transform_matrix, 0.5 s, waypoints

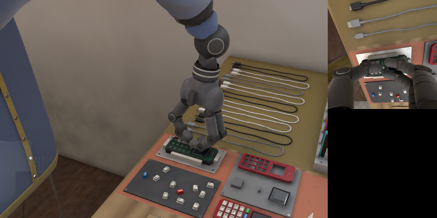R 504 261 24, -8 -10 -99, 96 -29 -5, 5, tips 0 -14 159, 15 14 161, -15 11 159. Camera 709 -463 573, -31 80 -52, 93 37 1
matrix: 0.283 0.955 -0.083 0.504 0.951 -0.291 -0.103 0.261 -0.123 -0.049 -0.991 0.024; gripper: 0.005; thumb: 0.000 -0.014 0.159; index: 0.015 0.014 0.161; middle: -0.015 0.011 0.159

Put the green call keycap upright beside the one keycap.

matrix: 0.283 0.956 -0.083 0.505 0.951 -0.291 -0.104 0.261 -0.123 -0.049 -0.991 0.031; gripper: 0.007; thumb: 0.000 -0.016 0.159; index: 0.015 0.015 0.161; middle: -0.015 0.013 0.159
